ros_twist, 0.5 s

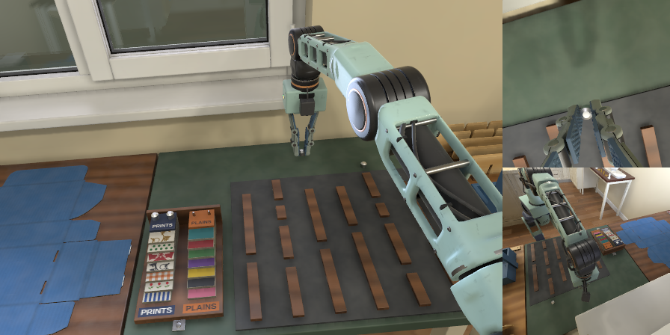R 727 -134 91, 4 -1 -100, -34 -94 -1, 15. Camera -15 299 703, 73 -28 -62, -40 -91 -5

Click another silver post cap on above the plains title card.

twist: {linear: {x: -0.056, y: 0.220, z: 0.021}, angular: {x: 0.00, y: 0.01, z: 0.02}}
gripper: {position: 0.008}
